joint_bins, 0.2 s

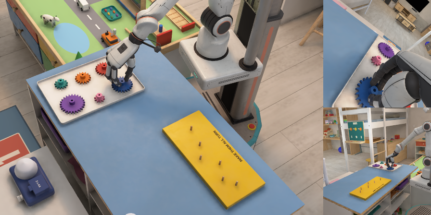R joints -7 -2 133 3 15 -12, 545 91 40, -1 0 -100, 99 17 -1, 19, tips 21 47 177, 34 88 178, 9 87 178, -14 57 94, -30 55 85. Torso joints 377. Camera 949 1374 1455, -28 -58 -77, -93 37 5

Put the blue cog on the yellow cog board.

128 129 128 129 127 127 20 128 130 128 128 127 128 128 125 128 128 128 128 128 128 128 128
